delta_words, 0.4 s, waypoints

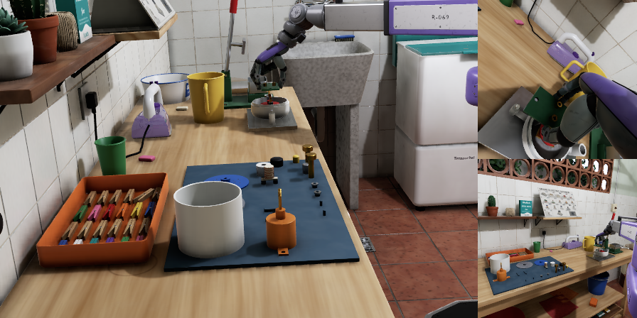R 73 386 1858, 0 100 0, -100 0 -2, 51, tips 15 14 122, 23 80 123, 6 80 123, -8 28 65, -17 31 57. Base. Camera 513, -2 32 95, 100 6 0

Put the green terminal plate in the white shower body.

R right 2 down 15 away 44 tipaway 0 close 15t501520496i499490499m500489497r500500498l500500501 B500500500
